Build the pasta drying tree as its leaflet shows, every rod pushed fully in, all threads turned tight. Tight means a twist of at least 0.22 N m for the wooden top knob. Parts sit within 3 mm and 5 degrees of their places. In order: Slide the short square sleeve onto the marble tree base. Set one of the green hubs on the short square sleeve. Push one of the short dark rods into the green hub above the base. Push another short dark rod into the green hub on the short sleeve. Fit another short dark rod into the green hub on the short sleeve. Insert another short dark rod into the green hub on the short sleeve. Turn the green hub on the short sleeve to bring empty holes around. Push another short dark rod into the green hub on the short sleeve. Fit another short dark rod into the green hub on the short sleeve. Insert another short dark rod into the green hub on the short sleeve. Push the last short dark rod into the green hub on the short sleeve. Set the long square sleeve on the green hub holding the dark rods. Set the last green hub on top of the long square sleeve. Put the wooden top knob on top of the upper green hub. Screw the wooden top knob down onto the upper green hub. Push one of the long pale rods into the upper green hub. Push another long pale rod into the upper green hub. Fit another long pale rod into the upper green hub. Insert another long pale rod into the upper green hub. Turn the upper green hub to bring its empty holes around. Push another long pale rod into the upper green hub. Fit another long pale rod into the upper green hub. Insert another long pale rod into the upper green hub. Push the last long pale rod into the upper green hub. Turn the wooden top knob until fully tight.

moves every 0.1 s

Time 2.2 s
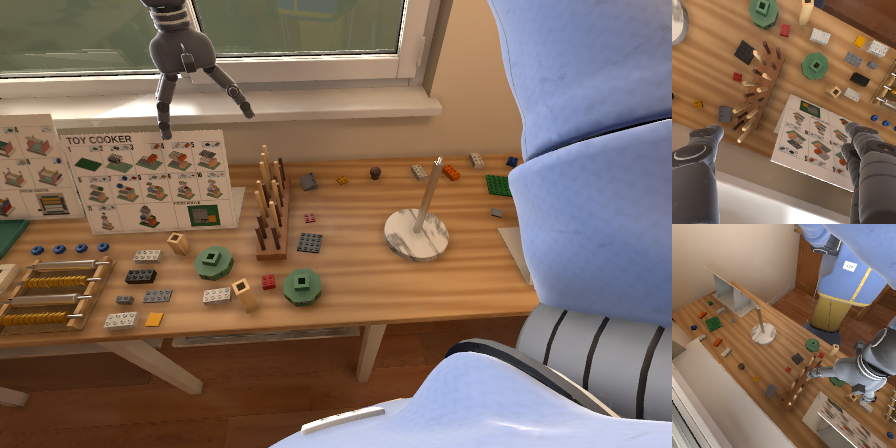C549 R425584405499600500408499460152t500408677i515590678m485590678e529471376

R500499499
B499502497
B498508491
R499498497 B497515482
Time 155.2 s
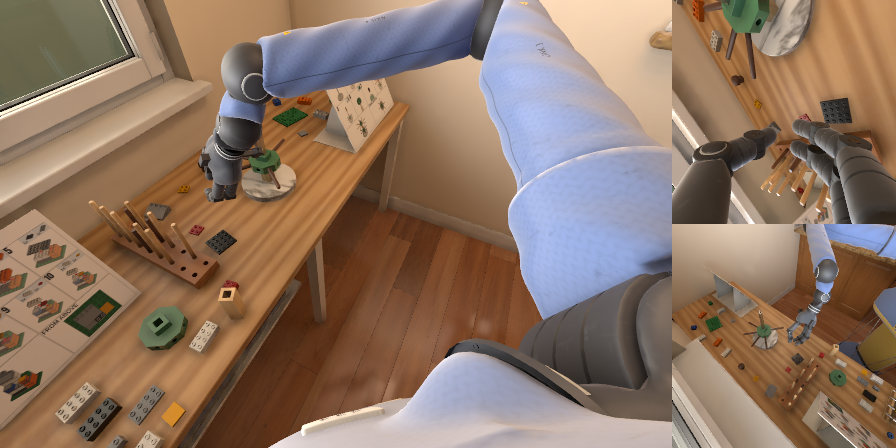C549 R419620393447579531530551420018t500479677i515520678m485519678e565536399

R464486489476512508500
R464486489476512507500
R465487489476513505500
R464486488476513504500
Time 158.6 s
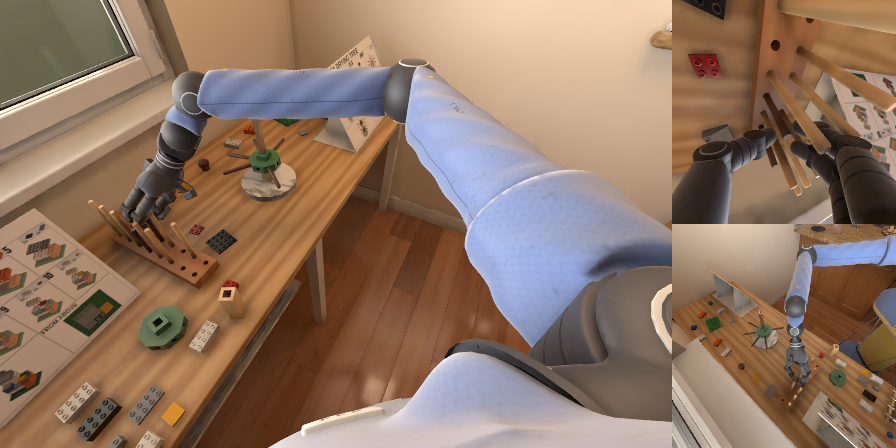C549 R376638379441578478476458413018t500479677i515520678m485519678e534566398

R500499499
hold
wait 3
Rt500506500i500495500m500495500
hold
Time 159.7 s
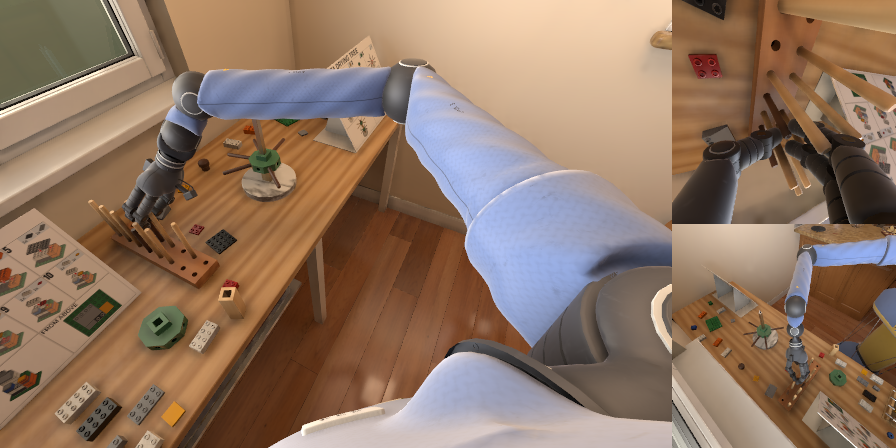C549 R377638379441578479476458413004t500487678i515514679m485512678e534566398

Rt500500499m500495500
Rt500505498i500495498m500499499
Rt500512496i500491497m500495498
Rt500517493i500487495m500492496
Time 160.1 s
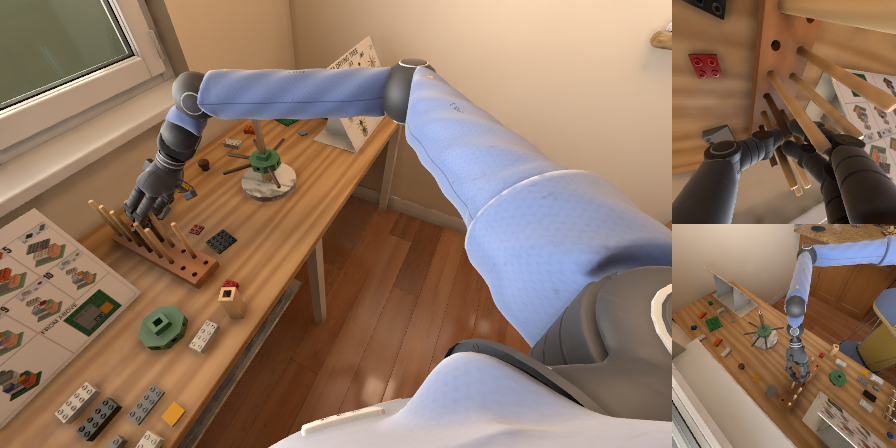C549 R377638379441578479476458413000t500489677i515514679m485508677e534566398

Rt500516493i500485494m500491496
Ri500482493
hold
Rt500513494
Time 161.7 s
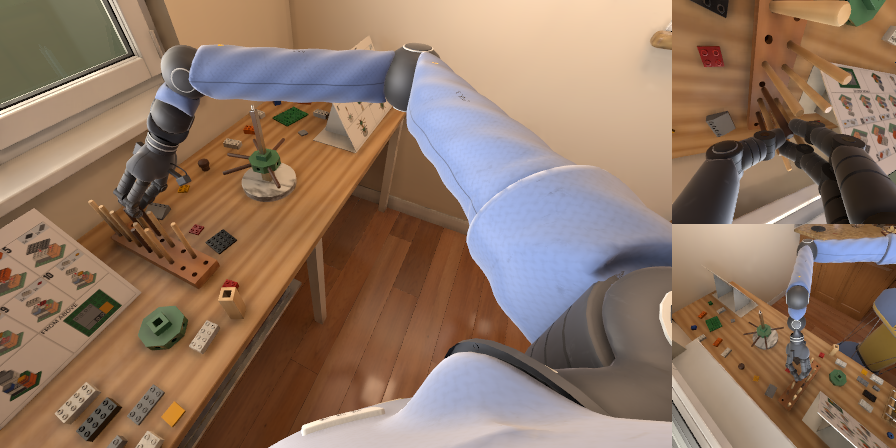C549 R377625380442579481476461411000t500491676i515515679m485504675e534560399

R515463502516497496500
R521481505522496493500e497455500
R524499506525495491500
R525510506526494489500
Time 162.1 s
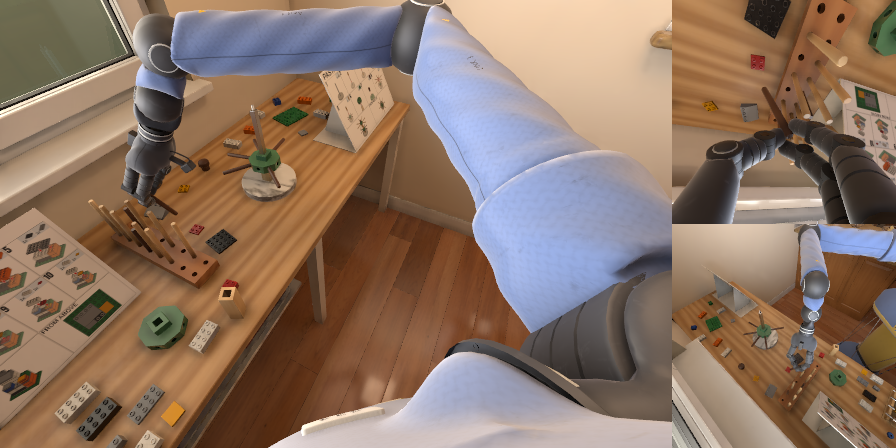C549 R387619383451587505480494402000t500491676i515515679m485504675e534542400

R525512506526494488500
R525512506525494486500
R525512506524494485500
R524512506523494484500
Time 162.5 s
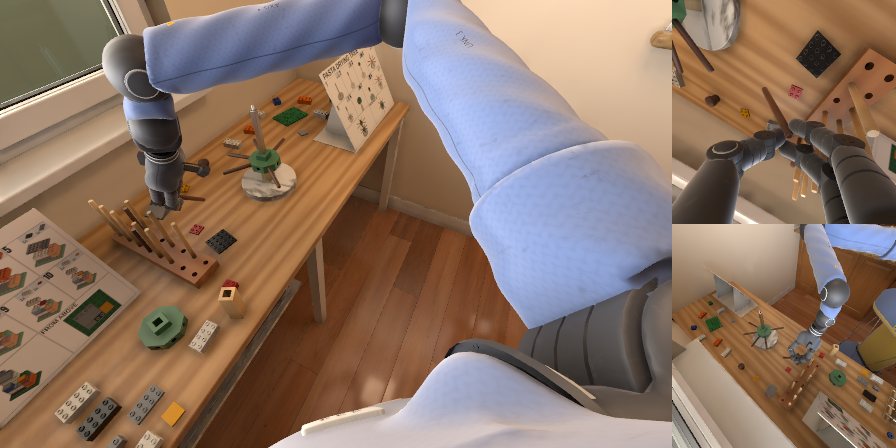C549 R397624386464588530491528405000t500491676i515515679m485504675e526530397

R523513505522495483500e458465486
R523513505522495481500e445446476
R525512506522495480500e437445468
R526512507521496479500e438467469
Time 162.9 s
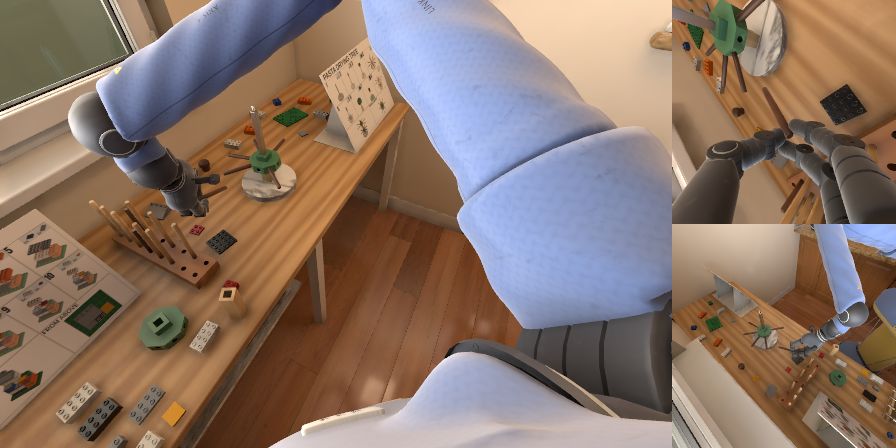C549 R408630390482581555510557419000t500491676i515515679m485504675e505511388

R526513508519497478500e438486470
R523514508517498478500e435487465
R521513508515499480500e433483457
R518514511512500484500e442487459
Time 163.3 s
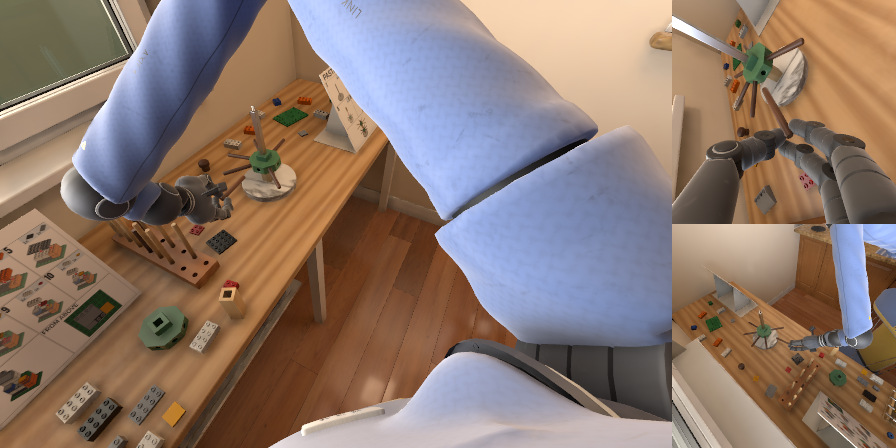C549 R420637395504566575535570438000t500491676i515515679m485504675e479503373

R515517516508500488500e456492466
R512517517504500493500t500512495i500480491e469494474
R508513515e484499487
R504508509
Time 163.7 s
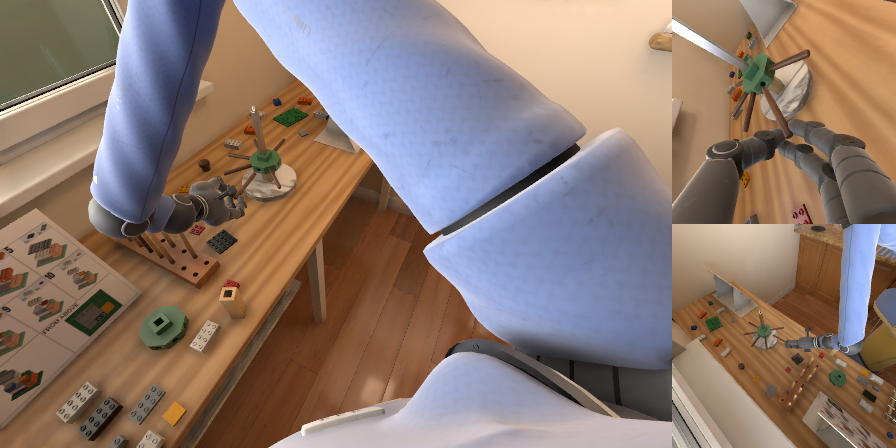C549 R425644402509561579541570442000t500491677i515515679m485503675e466499362

R502505504
R501502502500500499500
hold
hold
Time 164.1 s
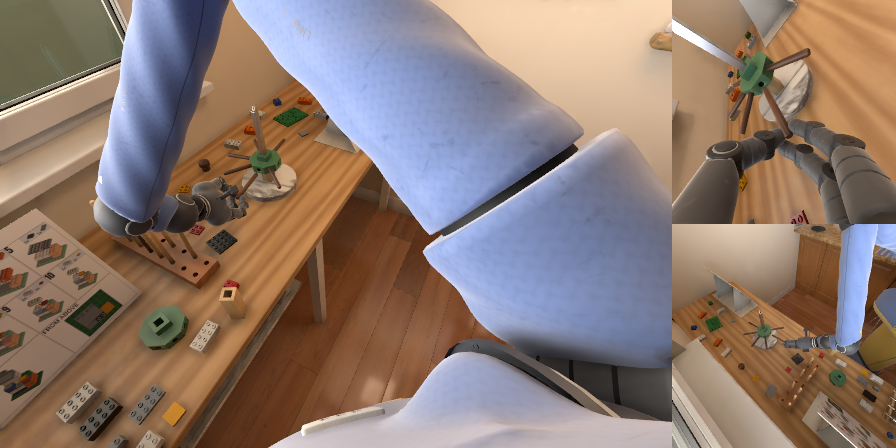C549 R425645403509561579542570441000t500491677i515515679m485503675e466500362

hold
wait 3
R500498502
R501499505501500500500
R501499505
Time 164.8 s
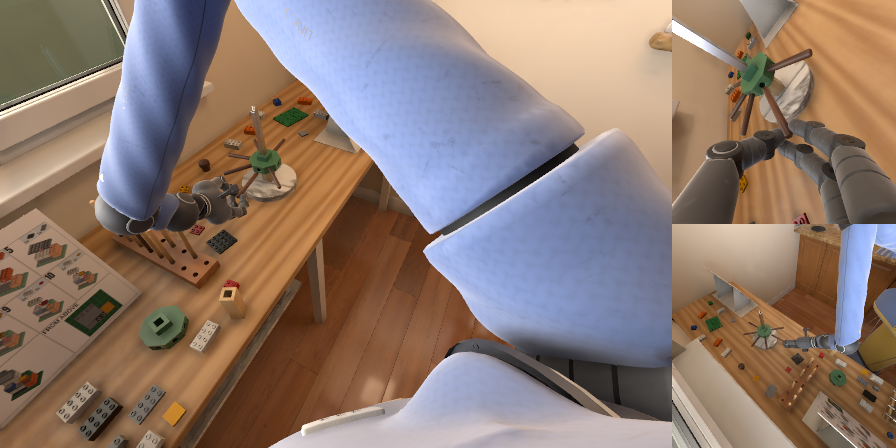C549 R426645405509560579542570442000t500491677i515515679m485503675e466501363

R501499503501500500500
hold
hold
hold
R499499499
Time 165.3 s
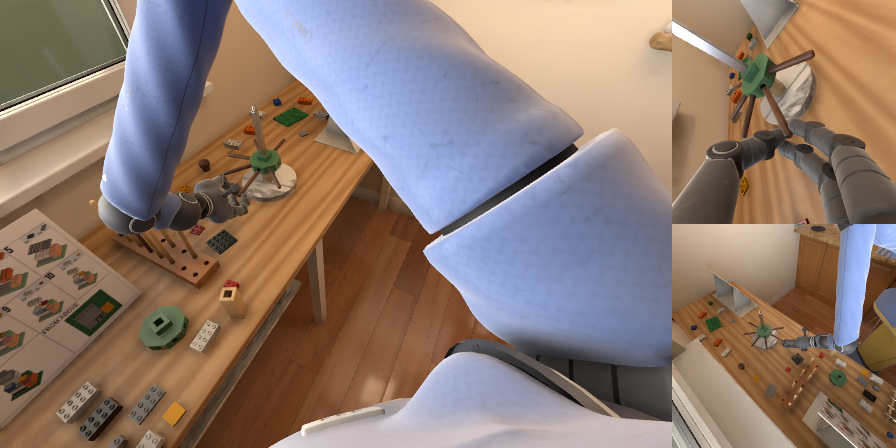C549 R426645406509560580542570442000t500491677i515515679m485503675e466501363

hold
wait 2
R500498500
R500498502501499499500
R500498503
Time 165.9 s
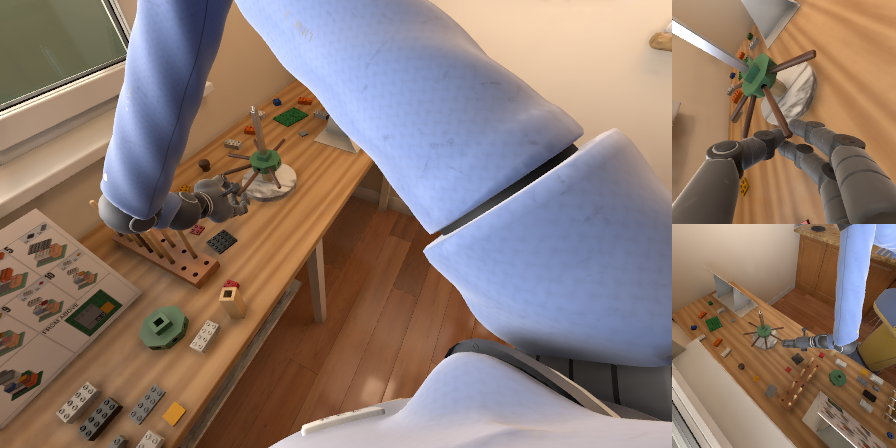C549 R426645406509559580542570443000t500491677i515515679m485503675e466501363

R501499502
R501499502
R501499501
R501499501
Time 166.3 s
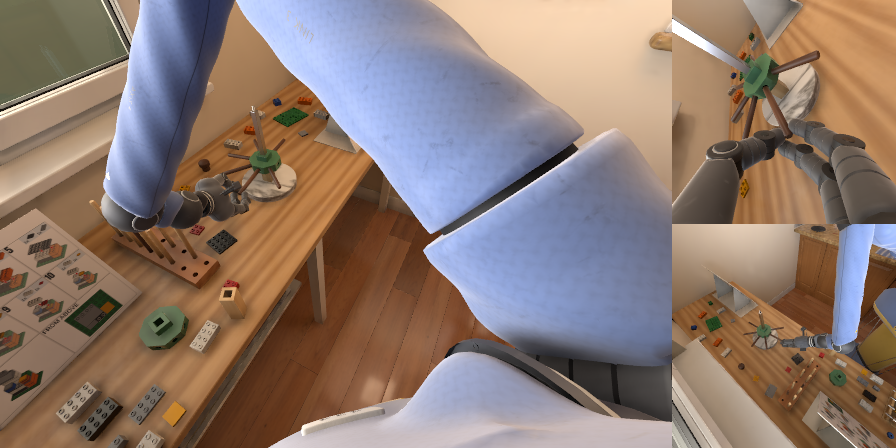C549 R426645408509559580543570443000t500491677i515515679m485503675e467501363

R500498501
R500498501
R500499501
R501499502
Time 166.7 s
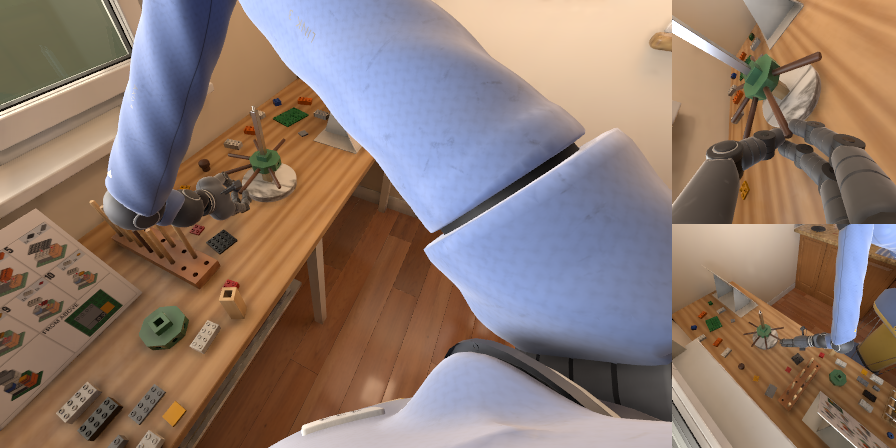C549 R427645409509559580543570443000t500491677i515515679m485503675e467501364

R501499503
R501498504
R501498504
R501498503
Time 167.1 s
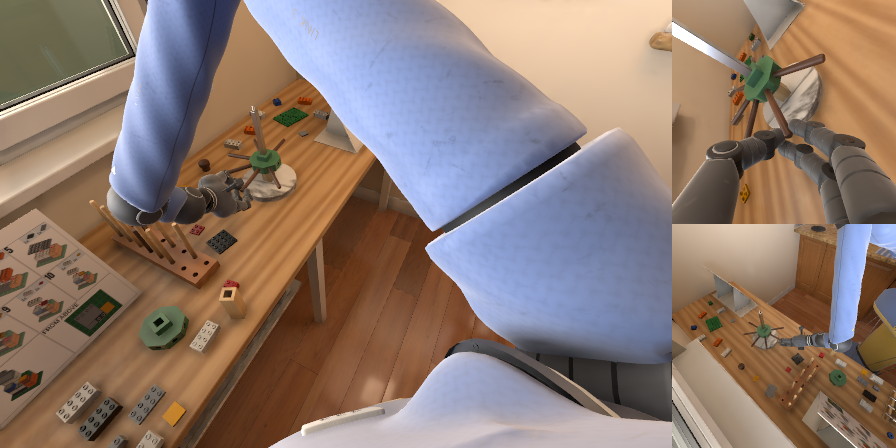C549 R427645411509559580543570443000t500491677i515515679m485503675e469501365

R501499503
R501499504
R501499504
R501498504
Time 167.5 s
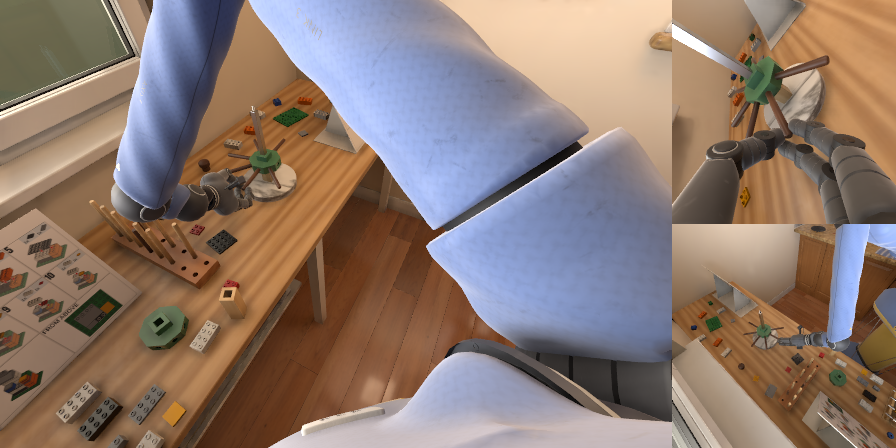C549 R428645412509559580543570443000t500491677i515515679m485503675e470501366

R501498503
R501498502
hold
hold
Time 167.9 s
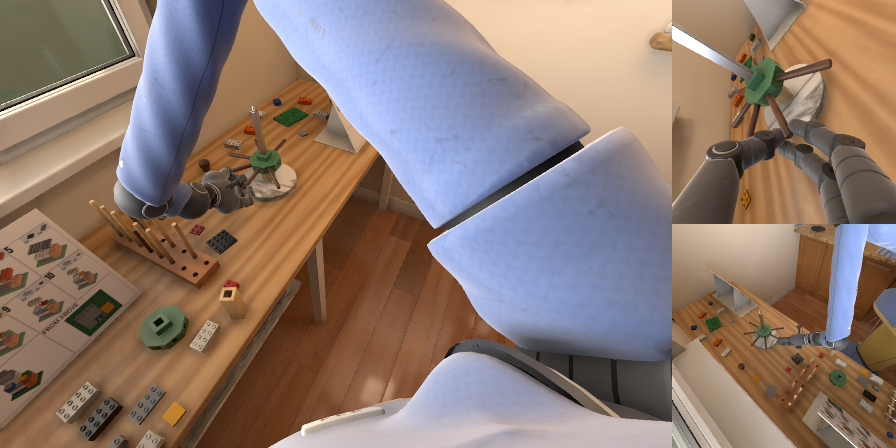C549 R428645414509559580543570443000t500491677i515514679m485503675e471501367

R500499500
hold
Rt500506498i500489496m500498499
Rt500499500i500500501m500499500
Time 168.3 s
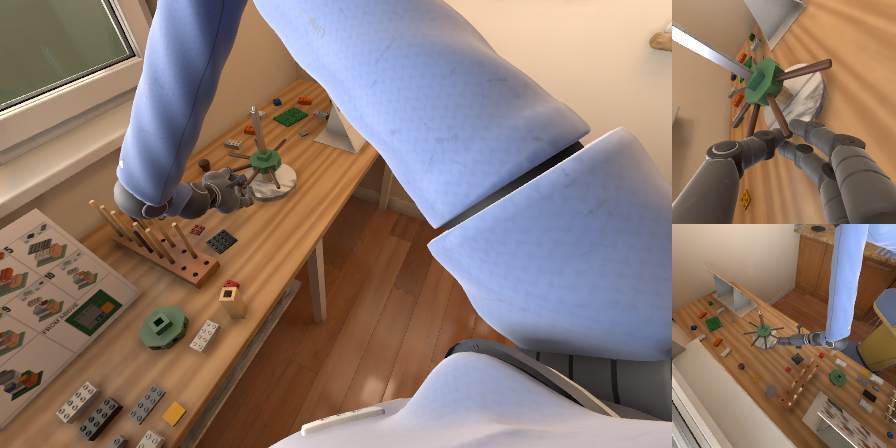C549 R428645414509559580543570443000t500490677i515515679m485503675e471501367

Rt500498500i500501500m500502500
Rt500497500i500502500m500503500
Rt500497500i500503499m500505500
Rt500491500i500507499m500510501
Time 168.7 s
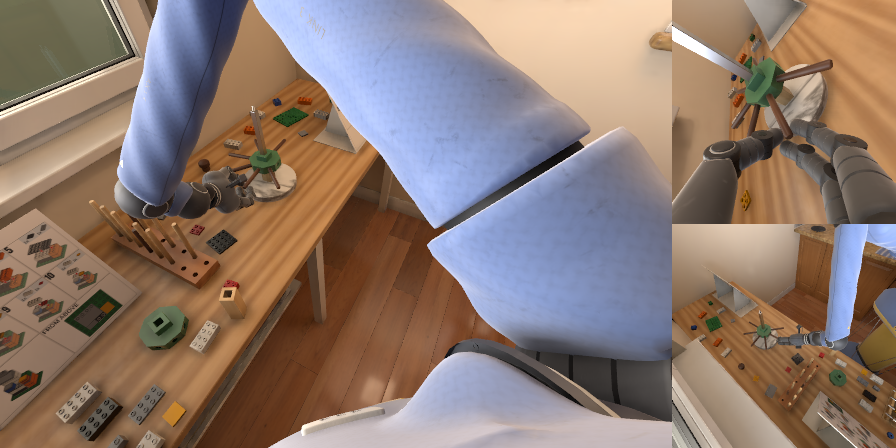C549 R428645414509559580543570443002t500487677i515517679m485506675e471501367

Rt500491500m500511502
Ri500503499m500510502
Rt500498500i500498500
Ri500497500m500504501
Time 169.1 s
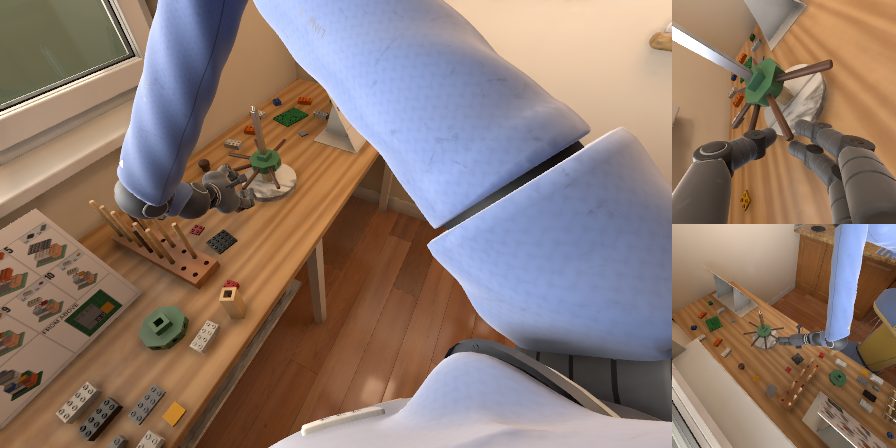C549 R428645414509559580543570443018t500479677i515522678m485517677e471501367

R499495496
R497490490
R493482483500500501500
R489475476499501503500e499481490
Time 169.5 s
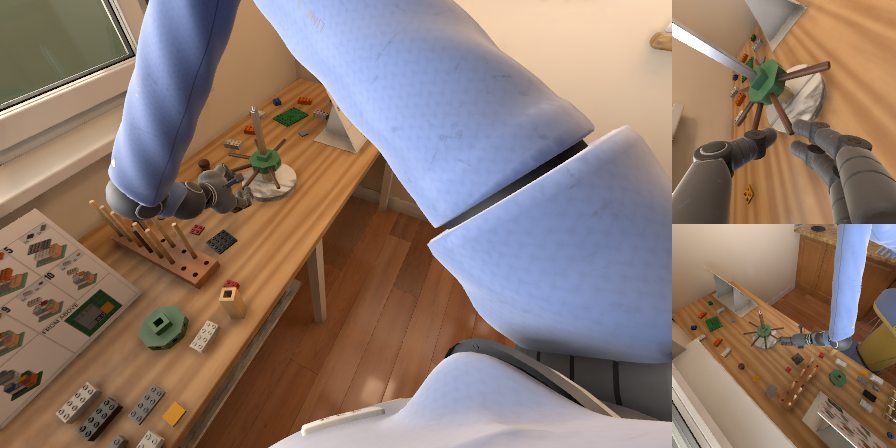C549 R427641410508559580542571443018t500479677i515520678m485519678e470498365

R483472473495502508500e512475496
R475473473489504516500e531474508
R471476476484505521500
R470478479482506522500
